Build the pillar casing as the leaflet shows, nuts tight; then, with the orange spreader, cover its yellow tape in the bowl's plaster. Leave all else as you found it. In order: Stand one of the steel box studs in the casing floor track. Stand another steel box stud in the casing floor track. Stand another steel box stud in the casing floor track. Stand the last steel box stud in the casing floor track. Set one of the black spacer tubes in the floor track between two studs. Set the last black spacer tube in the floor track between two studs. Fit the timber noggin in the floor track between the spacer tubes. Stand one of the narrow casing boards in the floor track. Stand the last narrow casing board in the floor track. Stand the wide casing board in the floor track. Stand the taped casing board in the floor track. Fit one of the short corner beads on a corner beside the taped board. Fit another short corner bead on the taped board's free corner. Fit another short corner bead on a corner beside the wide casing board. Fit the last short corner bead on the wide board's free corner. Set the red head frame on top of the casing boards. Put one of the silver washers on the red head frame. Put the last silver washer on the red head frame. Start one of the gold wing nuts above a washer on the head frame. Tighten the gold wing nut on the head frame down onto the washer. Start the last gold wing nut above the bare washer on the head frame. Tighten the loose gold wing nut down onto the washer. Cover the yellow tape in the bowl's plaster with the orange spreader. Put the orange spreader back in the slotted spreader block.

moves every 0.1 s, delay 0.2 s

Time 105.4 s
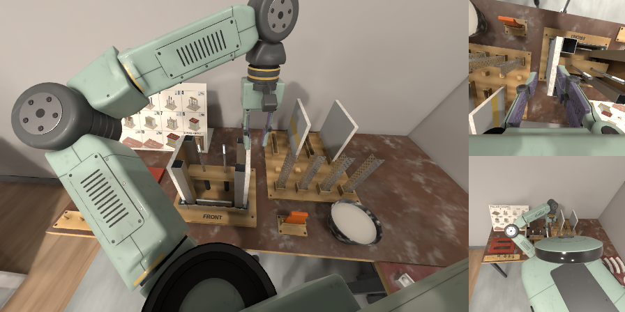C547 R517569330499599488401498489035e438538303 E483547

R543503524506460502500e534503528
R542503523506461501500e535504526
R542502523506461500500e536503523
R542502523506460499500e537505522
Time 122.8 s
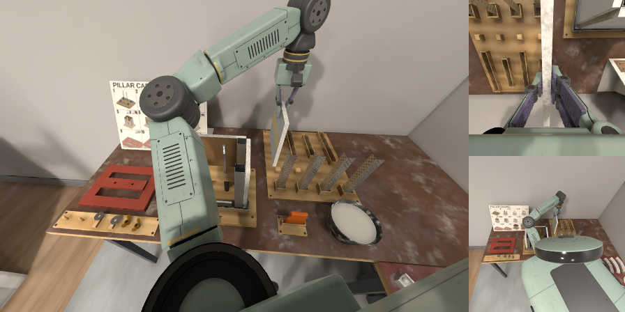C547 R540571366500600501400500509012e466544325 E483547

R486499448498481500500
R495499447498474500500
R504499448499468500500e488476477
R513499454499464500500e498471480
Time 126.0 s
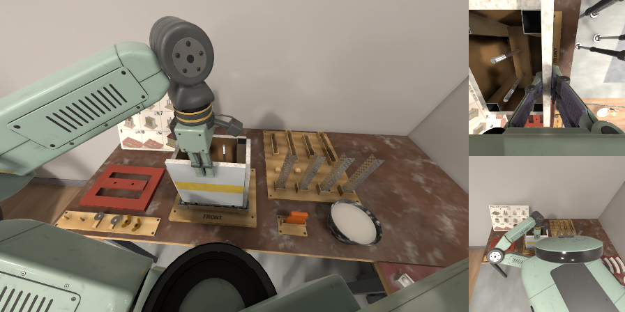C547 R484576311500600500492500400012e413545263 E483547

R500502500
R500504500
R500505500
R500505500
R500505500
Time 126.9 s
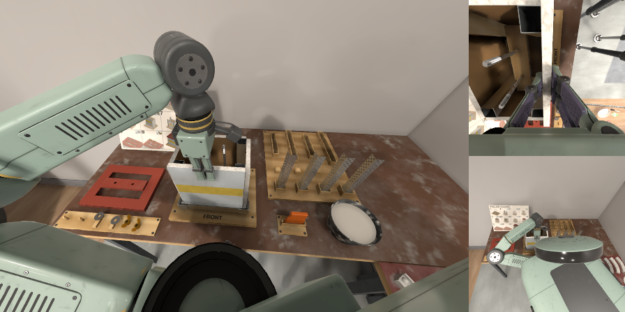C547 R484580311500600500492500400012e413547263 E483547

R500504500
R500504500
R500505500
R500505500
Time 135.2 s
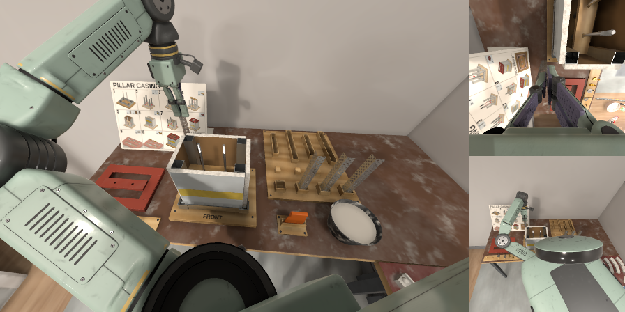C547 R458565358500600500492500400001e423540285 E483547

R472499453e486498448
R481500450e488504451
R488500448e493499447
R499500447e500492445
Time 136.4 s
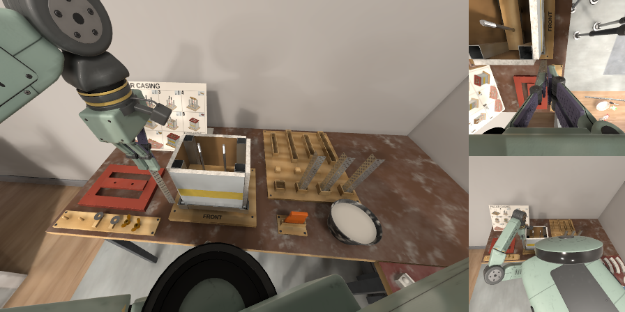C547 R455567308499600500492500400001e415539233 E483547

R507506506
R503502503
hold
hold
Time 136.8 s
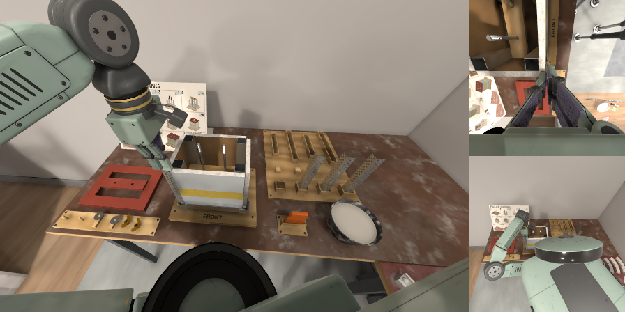C547 R459571311500600500492500400001e415538238 E483547

hold
R500506500
R501512500
R501513500
R500510500
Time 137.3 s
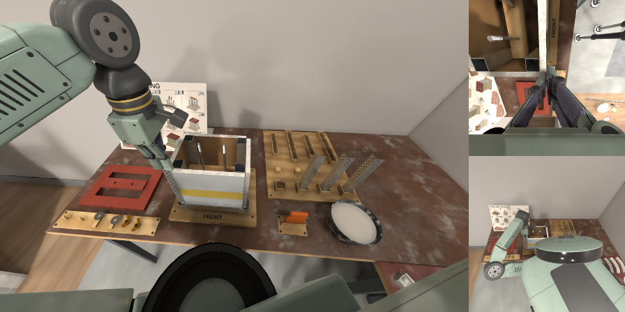C547 R459571311500600500492500400001e415539238 E483547

hold
hold
hold
R500500500500500500510
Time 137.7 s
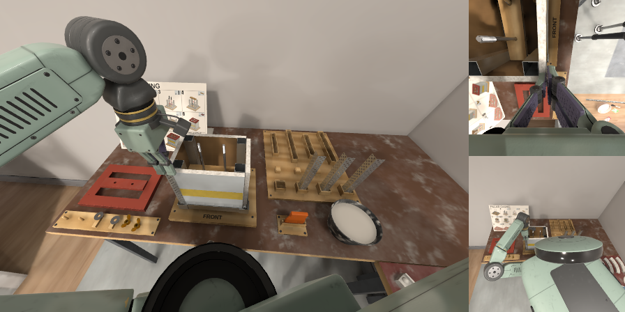C547 R460576311500600500492500400001e414541238 E483547

R500500500500500500508
hold
hold
R501496500
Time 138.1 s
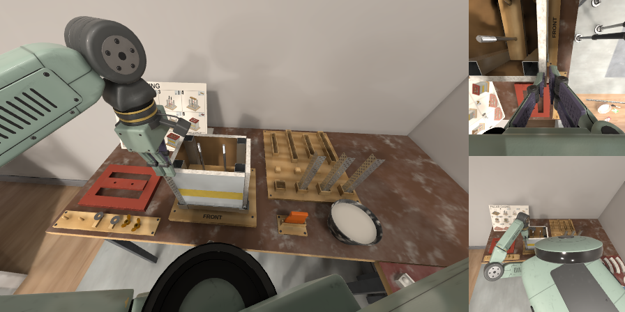C547 R460576311500600500492500400008e414541238 E483547

R501488500
R506483502500500500504
R514483504e503491513
R528486506e503491526
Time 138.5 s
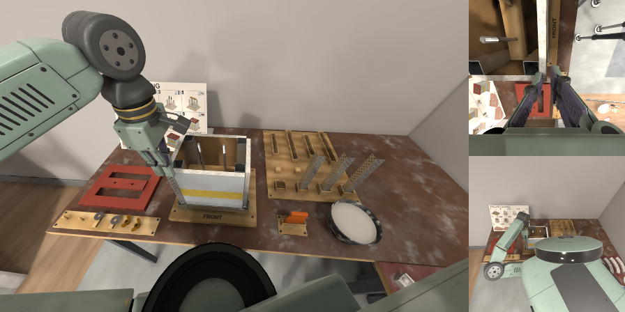C547 R460575311500600500492500400014e415540238 E483547

R542491509e507485533
R553494512e509485544
R557495512e512486551
R559496511e515491558
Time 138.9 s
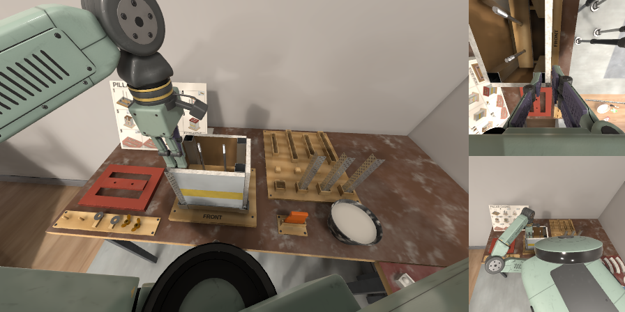C547 R468568313500600500492500400018e417535247 E483547

R559498510e518497562
R561501509e523503568
R562505508e529508571
R560507508e534506562
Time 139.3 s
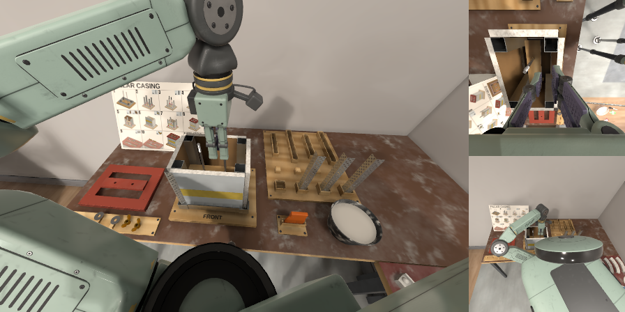C547 R496566318499600500492500400018e423530272 E483547

R560509508e541505557
R561509508e546509556
R561509508e549505548
R562509508e553508544
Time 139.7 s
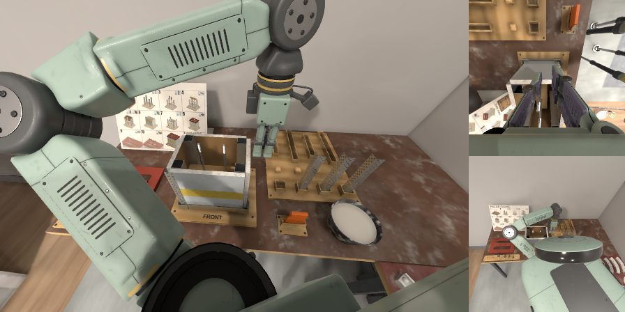C547 R519568321499600500492500400018e439532299 E483547

R559509507e553505534
R555509507e551507528
R546507507e544510523
R534505506e533510517
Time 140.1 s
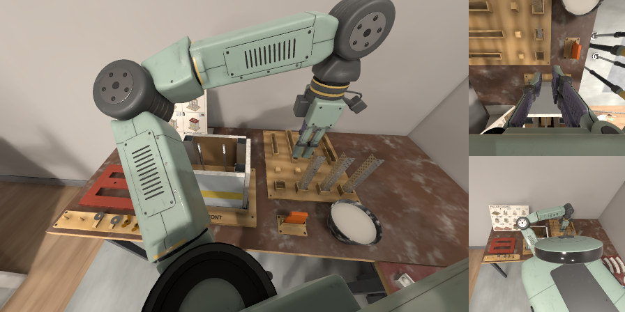C547 R545572324499600499492499400018e462534318 E483547

R521503504
R511502502
hold
R501501501
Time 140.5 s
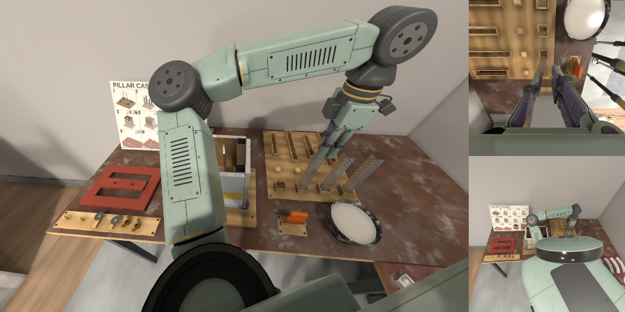C547 R564575326499600500492500400018e477537325 E483547

hold
hold
R499504500
R499509500
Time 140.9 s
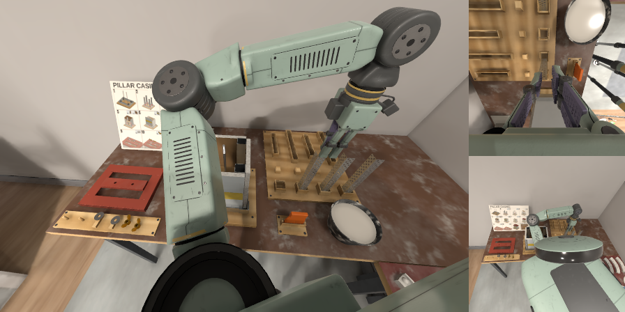C547 R565575327500600500492500400018e478537325 E483547

R500513500
R500514500
R500511500
R500507500
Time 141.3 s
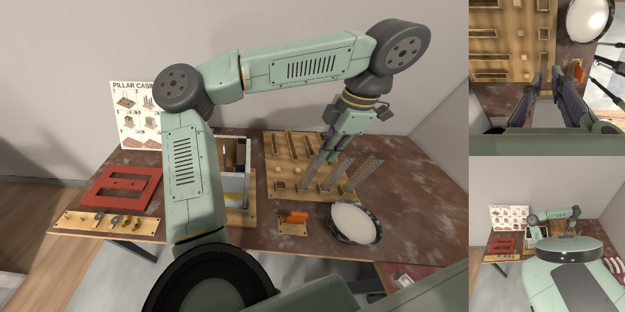C547 R565579327500600500492500400018e477539326 E483547

hold
hold
R500500500500499500482
hold
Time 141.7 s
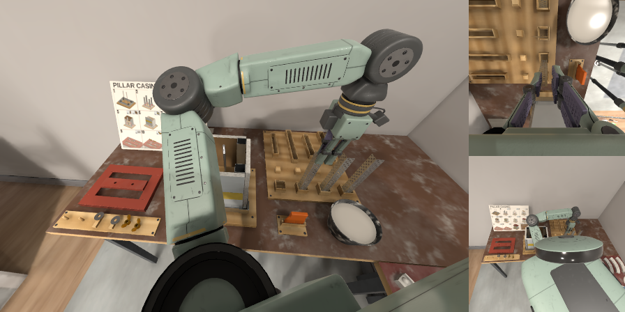C547 R565582327500600500492500400018e477540326 E483547

R500500500500500500500
hold
hold
hold
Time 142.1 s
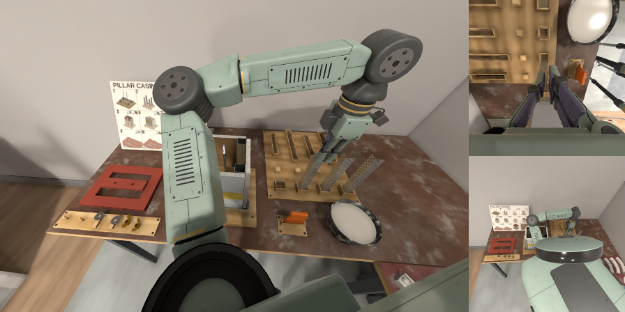C547 R565582327500600500492500400003e477540326 E483547

hold
hold
hold
hold
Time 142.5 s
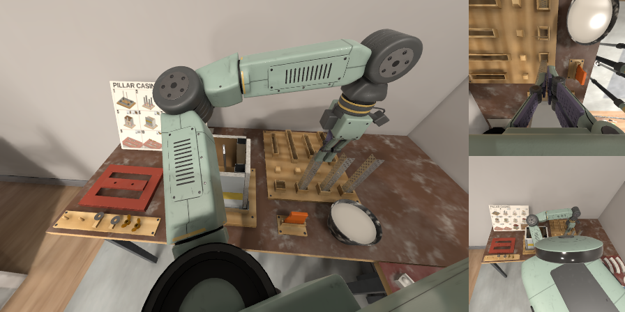C547 R565582327500600500492500400001e477540326 E483547

R500491500
R500480500
R500468500
R499462499500499500500
R496470497500493500500
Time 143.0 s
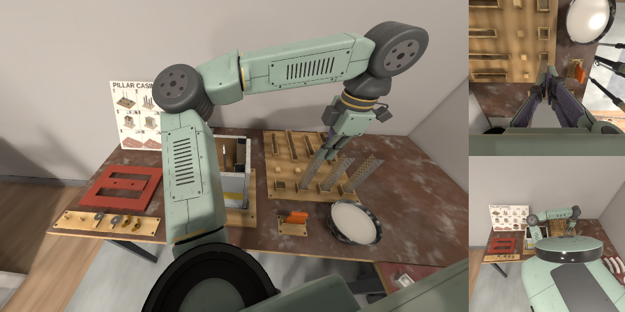C547 R565578327500600500492500400001e477538326 E483547

R491484494500485500500
R483494490500474500500e485498494
R477498486500466500500e479501494
R474501485500462500500e476504494
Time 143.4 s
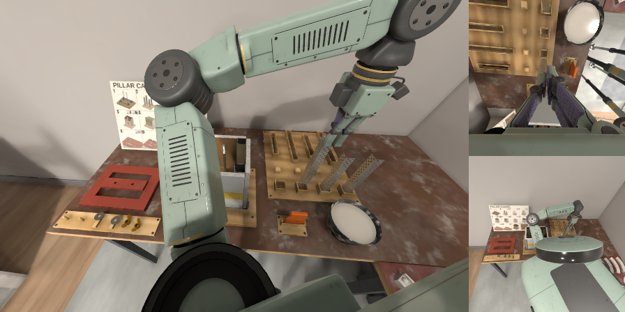C547 R564566326500600500500500400001e477532322 E483547

R472500484499461501500e473500490
R469500484499460501500e468494482
R465500483499460500500e466499483
R459500481500461500500e461502479
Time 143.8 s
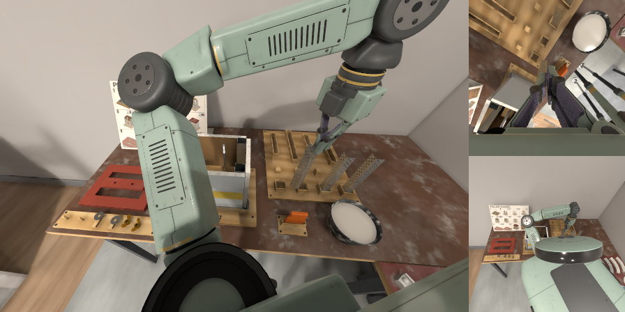C547 R552565319500600501554500416001e466532319 E483547

R454500480499462500500e455498468
R452500480499467501500e454498462
R451500481499472501500
R458503488499480501500
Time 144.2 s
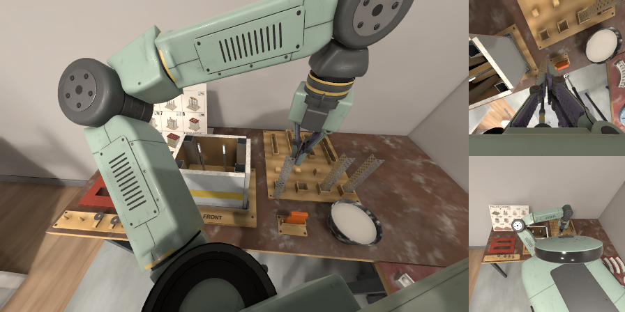C547 R535565311501600501591500459001e449532308 E483547

R468507497499487501500
R476511506
R483512512500498500500e488509490
R489510511e491506492
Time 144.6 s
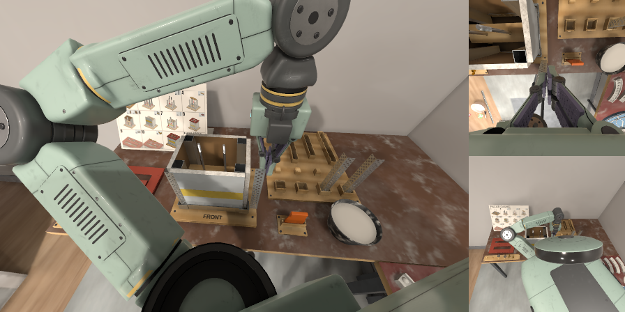C547 R518567306500600500600500490001e433534294 E483547

R494506507500500500500e495503495
hold
hold
R500500500
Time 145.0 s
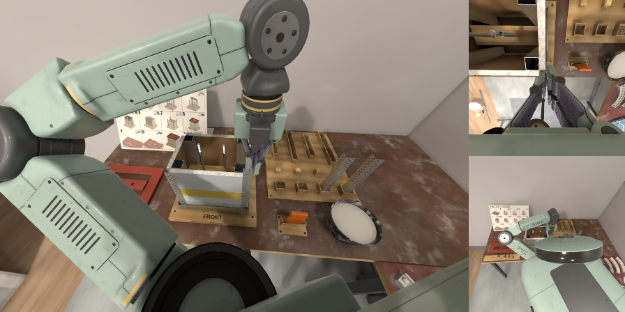C547 R512571310500600500600500492001e428538291 E483547

hold
R500501501
R499506501
R499512500
R500513500
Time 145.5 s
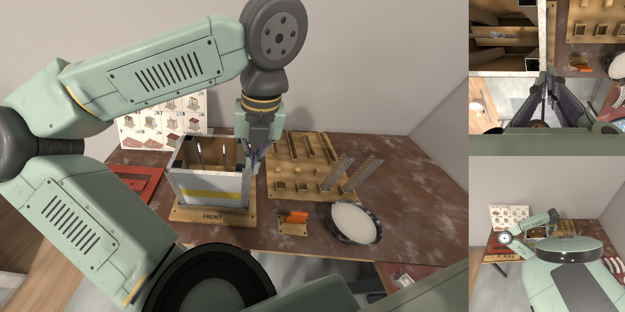C547 R512571310500600500600500492001e428538291 E483547

R500509500
R500505500
hold
hold
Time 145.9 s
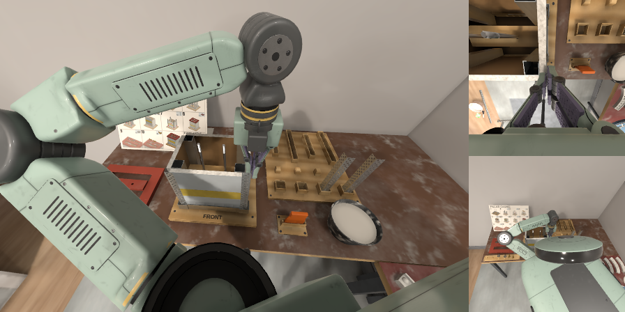C547 R512576311500600500600500492001e427539291 E483547

R500500501500500500510
R500500501500500500508
hold
hold
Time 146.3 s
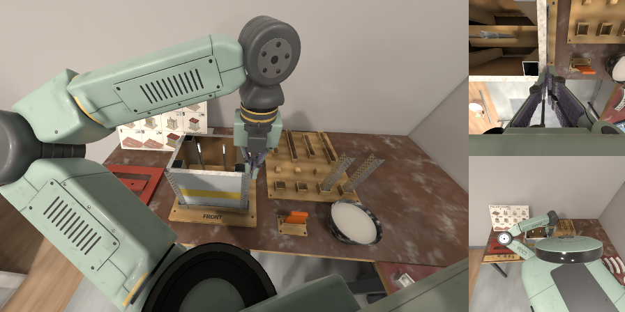C547 R512576311500600500600500492004e427540291 E483547

R500498499
R500492500
R502486500500501500504
R508485501500505500500
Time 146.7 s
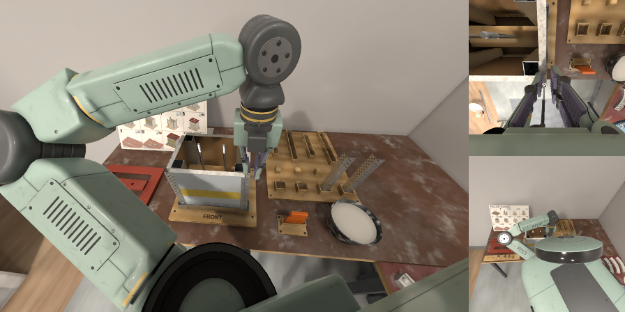C547 R512575311500600500600500492014e427540291 E483547

R517488503500511500500
R530495506500519500500
R543501509500526500500
R553504511500532500500e547500547
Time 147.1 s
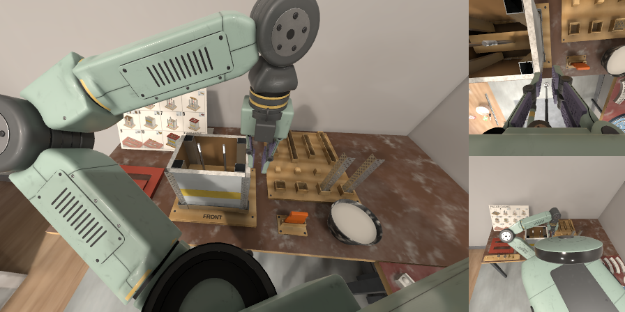C547 R516570311500600500599500484018e431537294 E483547

R557504512501535500500e553503547
R558504512501536500500e556505542
R557505511501536499500
R557505511500536499500
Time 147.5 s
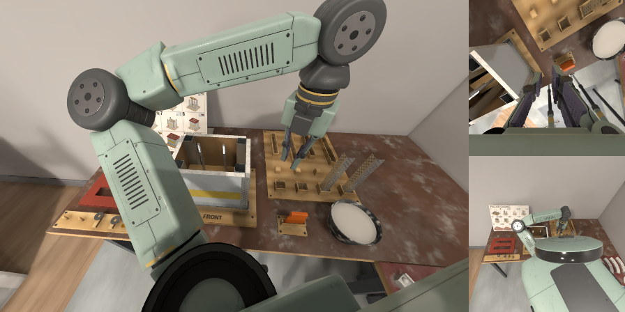C547 R536571315499600500582500443018e450536312 E483547

R557504512500535499500
R556504512501534499500
R553505511501533499500
R546504509501529499500
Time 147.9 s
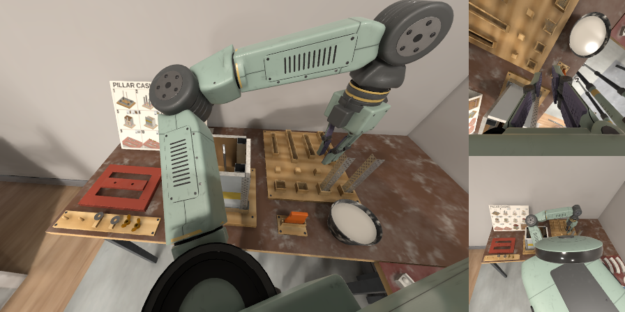C547 R561573320499600499542500409018e476539326 E483547

R537503507500523499500
R525502506500516499500
R514502504501509499500
R506501502501504499500
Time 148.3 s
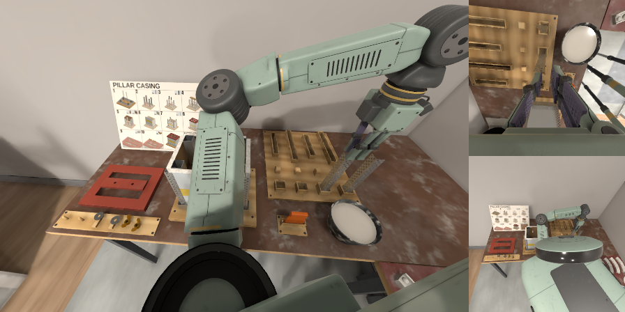C547 R581574324499600499500499400018e496542330 E483547

hold
hold
R500500500
hold
R500504500
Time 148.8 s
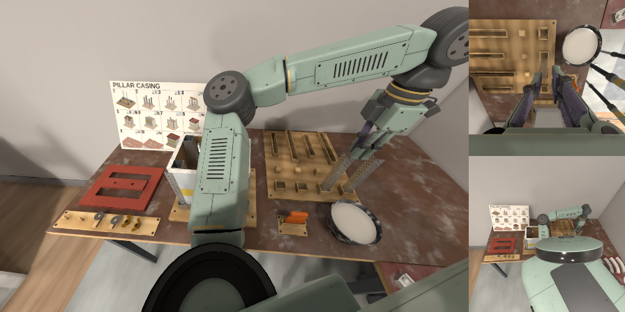C547 R585575325500600500492500400018e500543330 E483547

R500509500
R500513500
R500514500
R500511500
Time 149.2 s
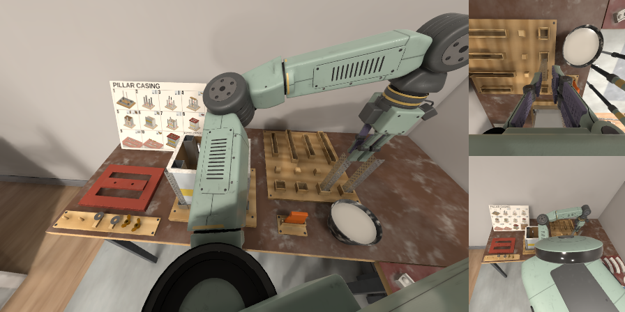C547 R585577325500600500492500400018e499544330 E483547

R500507500
Re500506502
hold
hold
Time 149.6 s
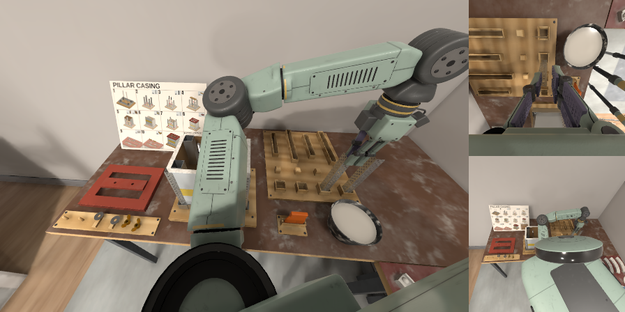C547 R585581325500600500492500400018e499546331 E483547

R500500500500500500482
hold
hold
hold
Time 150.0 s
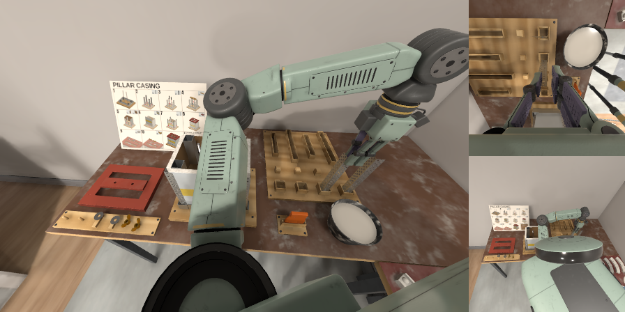C547 R585581325500600500492500400015e499547331 E483547

hold
hold
hold
hold
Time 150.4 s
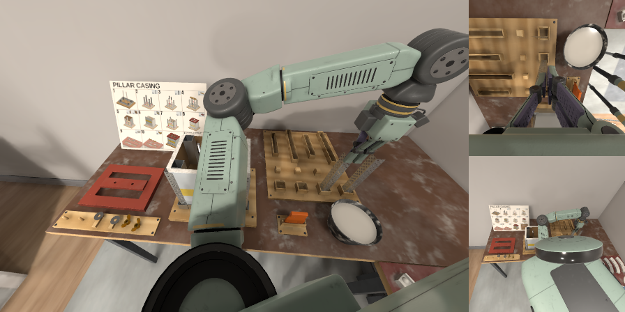C547 R585581325500600500492500400001e499547331 E483547

hold
hold
R500491500
R500481500
R500470500
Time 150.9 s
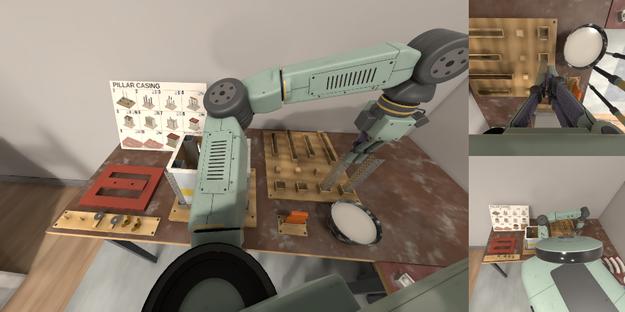C547 R585581325500600500492500400001e499547331 E483547

R499463501500501500500
R492470504500503500500
R483482508500505500500
R470492514500509500500
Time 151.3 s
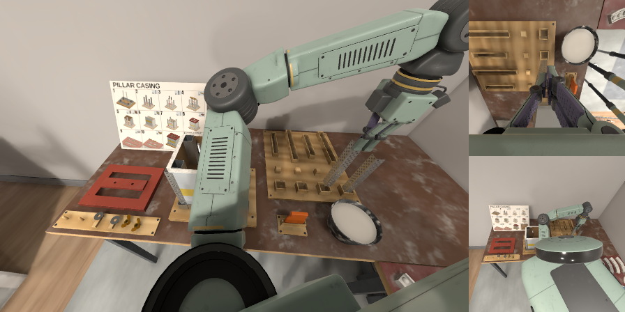C547 R584568325500600500491500400001e501541329 E483547

R459498518500513500500e460498498
R453500521500515500500e455499496
R450500523500516501500e454499493
R452501522500516501500e457500491
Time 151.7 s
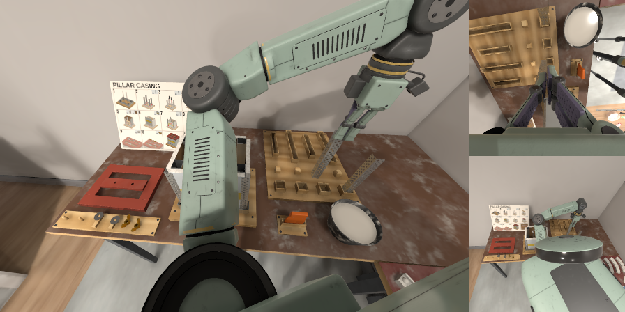C547 R570565332501600501476501403001e490541328 E483547

R451500522500515501500e457498487
R451500522500515501500e460499486
R451500522500516501500e461498483
R451500522500516500500e464499482
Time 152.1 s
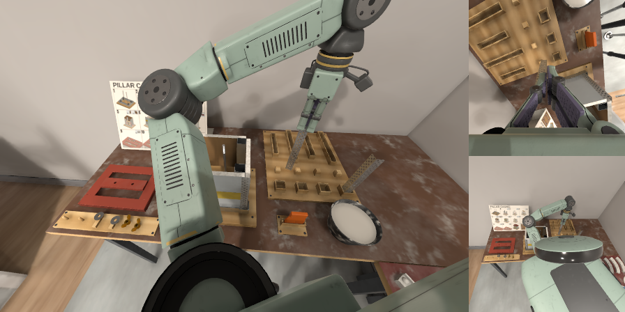C547 R552565340500600501457501410001e470541325 E483547

R450499522500516500500e467503484
R450499521500516501500e469501482
R451500520500516501500e472499481
R450500519500516501500e473496478
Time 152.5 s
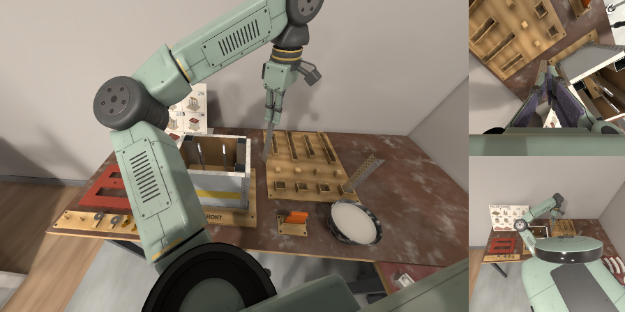C547 R528565351501600500434501425001e454541318 E483547

R450500518500516500500e476501481
R449500517500516500500e477500480
R447500515500516501500e479499479
R448500513501517501500e481501481
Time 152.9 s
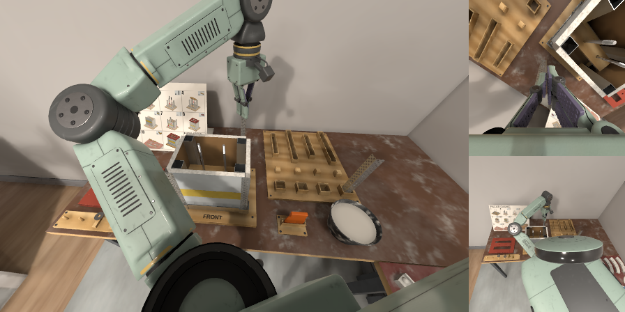C547 R506565359501600500418501442001e442541309 E483547

R448500512501517501500e482498479
R448500510500517500500e484499481
R446500507500518500500e484498479
R448500501500519501500e484499476
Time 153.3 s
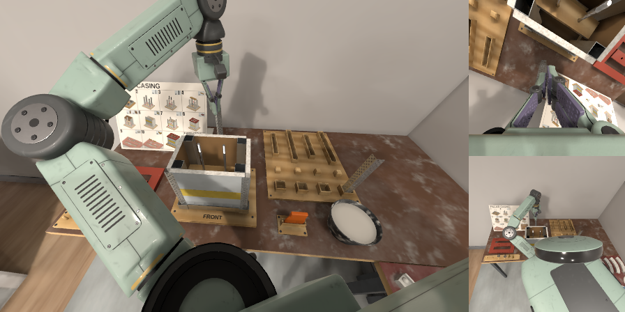C547 R487565364500600500408500461001e434541301 E483547

R450500494500520501500e483502476
R458500484500519501500
R469500476500517500500
R484504473500512500500
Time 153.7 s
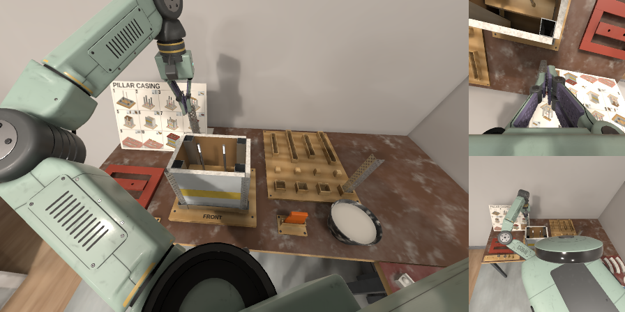C547 R462565364501600500400501492001e426541291 E483547

R497507475500507500500e489500476
R506511480499504501500e494492478
R510511484e496495485
R509509489e497500492
